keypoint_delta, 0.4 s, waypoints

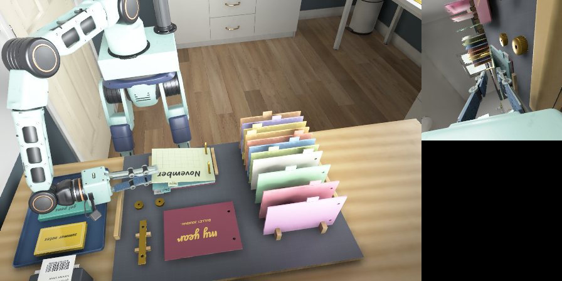R -208 675 519, 91 17 37, -18 98 -2, 26. Base. Camera 745, -3 72 69, 100 5 0

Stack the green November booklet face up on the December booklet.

R481494492502494501498510500 B500500500
